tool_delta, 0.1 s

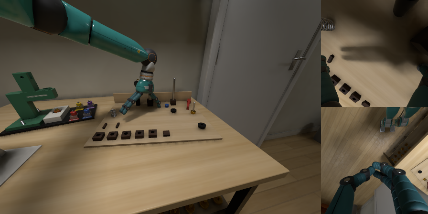R 353 -69 -76, 0 100 0, -80 -1 60, 0, tips 0 -7 145, 12 3 146, -12 3 146. L -84 242 454, -14 98 -14, 72 20 67, 126, tips 0 102 126, 12 -103 129, -12 -102 129. Base. Head 37 26. Camera 267, 0 44 90, 100 0 0

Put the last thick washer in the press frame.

R500500500t500501500i500499499m500499499 L500500499501500500500t500500501i500501500m500500500 B500500500
